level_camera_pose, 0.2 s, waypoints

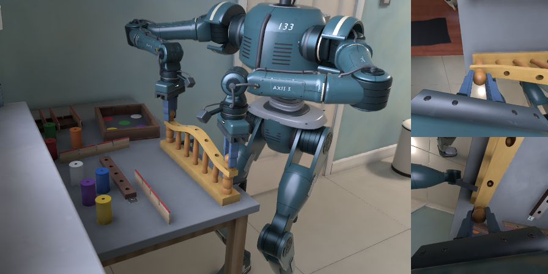R -96 469 1213, 0 100 0, -46 0 -89, 26. L 85 463 904, 1 100 1, -27 -1 96, 26. Base. Camera 586, 2 41 91, 100 -5 0
R476617553500600500454500411026 L521616476501600501473499596026 B500500500

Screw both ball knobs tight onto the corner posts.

R476617553500600500454499411041 L521616476501600502473499596036
